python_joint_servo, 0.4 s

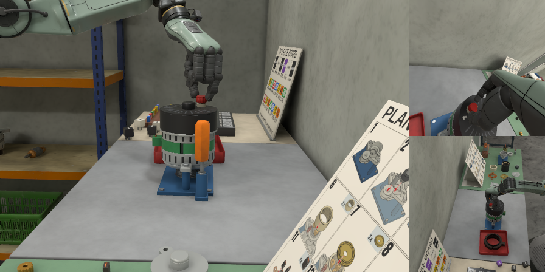R joints 6 21 87 -34 -93 64, 640 -169 204, 0 0 -100, 24 -97 0, 14, tips 20 32 148, 21 80 150, 8 51 88, -13 48 80. Torso joints 817. Base. Camera 238 -950 323, 45 86 -25, 89 -46 2
arm.servo_j([0.107, 0.364, 1.517, -0.602, -1.626, 1.112])
arm.gripper.move(0.014)
arm.move_thumb(0.020, 0.032, 0.148)
arm.move_index(0.021, 0.080, 0.150)
arm.move_middle(0.008, 0.051, 0.088)
arm.move_ring(-0.013, 0.048, 0.080)
torso.move(0.817)
base.move(0.000, 0.000, 0.000)

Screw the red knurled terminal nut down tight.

arm.servo_j([0.216, 0.247, 1.688, -0.317, -1.371, 0.514])
arm.gripper.move(0.015)
arm.move_thumb(0.020, 0.033, 0.148)
arm.move_middle(0.007, 0.052, 0.089)
arm.move_ring(-0.013, 0.049, 0.080)
